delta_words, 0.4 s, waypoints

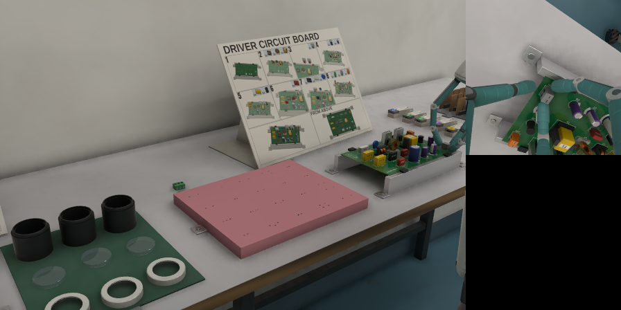R 491 408 1040, -21 98 2, -80 -16 -57, 23, tips 0 -17 199, 15 9 199, -15 9 199. Base. Camera 457, 0 38 92, 100 0 0

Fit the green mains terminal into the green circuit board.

R left 4 up 48 near 1 open 4t500496500i503502500m497502500 B500500500
